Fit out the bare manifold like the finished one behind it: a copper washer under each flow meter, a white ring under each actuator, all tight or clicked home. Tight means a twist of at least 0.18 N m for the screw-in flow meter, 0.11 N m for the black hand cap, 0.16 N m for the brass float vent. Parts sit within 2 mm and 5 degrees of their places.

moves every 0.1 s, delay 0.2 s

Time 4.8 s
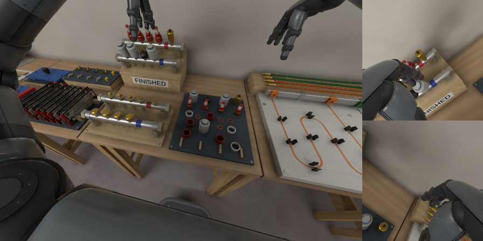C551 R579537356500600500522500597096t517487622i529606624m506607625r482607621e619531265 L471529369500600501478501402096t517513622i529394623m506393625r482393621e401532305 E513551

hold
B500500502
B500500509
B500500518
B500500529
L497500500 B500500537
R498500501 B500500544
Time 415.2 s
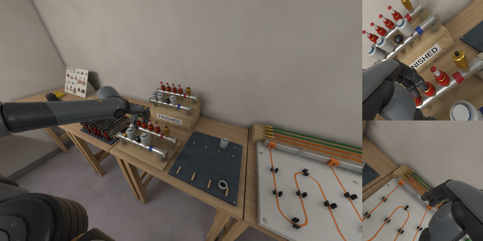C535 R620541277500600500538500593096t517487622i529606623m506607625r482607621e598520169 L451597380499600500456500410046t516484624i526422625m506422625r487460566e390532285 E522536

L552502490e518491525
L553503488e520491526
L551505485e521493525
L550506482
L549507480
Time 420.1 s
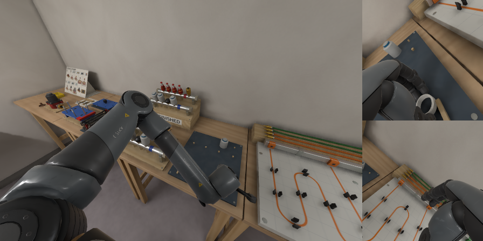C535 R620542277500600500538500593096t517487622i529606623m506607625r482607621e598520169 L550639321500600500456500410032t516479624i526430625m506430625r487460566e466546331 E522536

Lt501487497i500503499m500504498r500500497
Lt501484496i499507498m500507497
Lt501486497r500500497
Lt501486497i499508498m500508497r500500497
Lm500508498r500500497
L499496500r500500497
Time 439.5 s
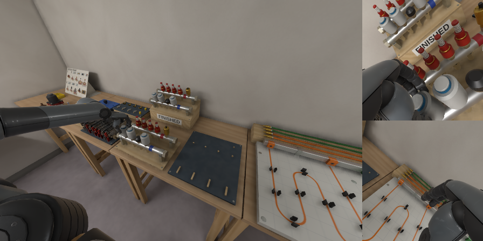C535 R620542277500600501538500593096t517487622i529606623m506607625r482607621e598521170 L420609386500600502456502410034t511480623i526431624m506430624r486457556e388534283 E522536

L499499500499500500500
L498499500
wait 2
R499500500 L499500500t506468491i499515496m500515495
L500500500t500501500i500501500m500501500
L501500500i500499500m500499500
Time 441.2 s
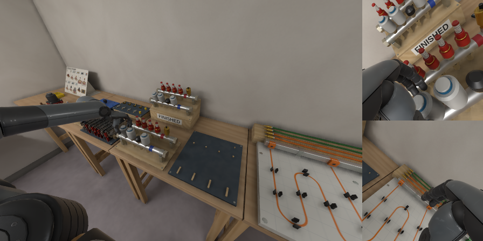C535 R620542277500600500538500593096t517487622i529606623m506607625r482607621e598520169 L421608384500600500456500410051t516488623i527420625m506420624r487459563e388534281 E522536

L501476498
L503467497
L504460494t500499500e496505489
L504457492
L505455492
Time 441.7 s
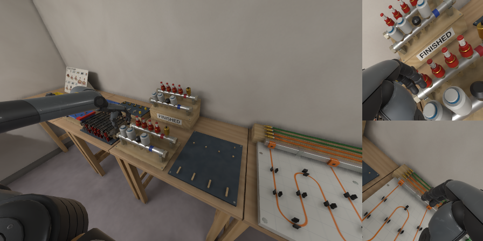C535 R620542277500600500538500593096t517487622i529606623m506607625r482607621e598520169 L422595383500600500456500410061t517492624i527415624m506415624r487460566e387534277 E522536

L505459492
L505466493
R500500500 L504474494
L503481495
L502489497
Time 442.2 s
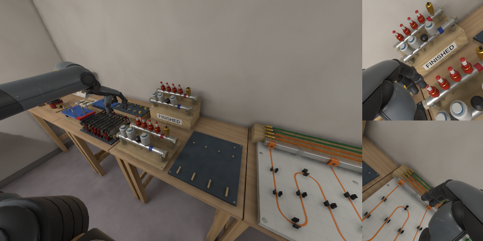C535 R620541277500600500538500593096t517487622i529606623m506607625r482607621e598520169 L424573379500600500456500410060t517491624i527415624m506415624r487460566e386535273 E522536

L501496499
hold
hold
hold
hold
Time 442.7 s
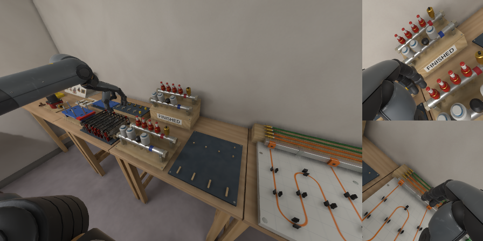C535 R620541277500600500538500593096t517487622i529606623m506607625r482607621e598520169 L425569378500600500456500410060t517491624i527415624m506415624r487460566e386535273 E522536

hold
hold
hold
hold
hold
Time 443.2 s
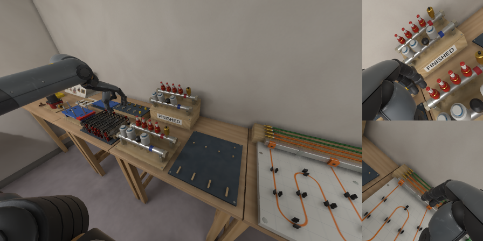C535 R620541277500600500538500593096t517487622i529606623m506607625r482607621e598521169 L425569378500600500456500410060t517491624i527415624m506415624r487460566e386535273 E522536

done
